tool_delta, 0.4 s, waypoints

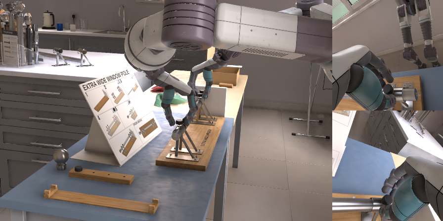R 160 388 1775, -3 100 5, -75 -6 65, 28, tips 21 34 153, 34 82 155, 9 82 155. L 57 388 1348, 6 100 0, -97 6 -23, 26, tips 21 -34 153, 34 -81 154, 9 -81 154. Base. Camera 533, 1 26 97, 100 -3 0

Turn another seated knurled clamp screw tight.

R498500501499506431499t500500500i500500500m500500500 L502500498501492404499t500500500i500501500m500500500 B500500500
